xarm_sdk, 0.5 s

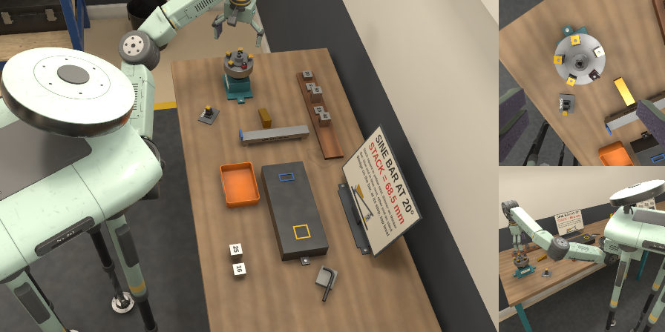R 740 228 240, -1 -1 -100, 55 -84 0, 120. Base. Camera -78 -749 1329, 40 43 -81, 78 -62 6
arm.set_servo_cartesian([739.6, 228.4, 239.8, 179.9, 0.5, 33.4])
arm.set_gripper_position(850)
base.move(0.0, 0.0, 0.0)

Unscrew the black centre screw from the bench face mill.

arm.set_servo_cartesian([747.1, 235.0, 232.6, 180.3, -0.2, 29.9])
arm.set_gripper_position(566)
base.move(-0.1, 0.0, 0.0)
